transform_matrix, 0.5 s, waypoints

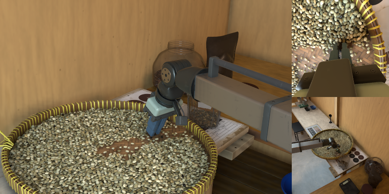R 938 -244 21, 38 -9 -92, -21 -98 1, 11. Camera 283 590 591, 58 -71 -40, -76 -65 3
matrix: 0.900 -0.207 0.383 0.938 -0.188 -0.978 -0.086 -0.244 0.392 0.005 -0.920 0.021; gripper: 0.011

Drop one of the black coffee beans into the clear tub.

matrix: 0.903 -0.202 0.379 0.938 -0.186 -0.979 -0.079 -0.245 0.388 0.001 -0.922 0.020; gripper: 0.006
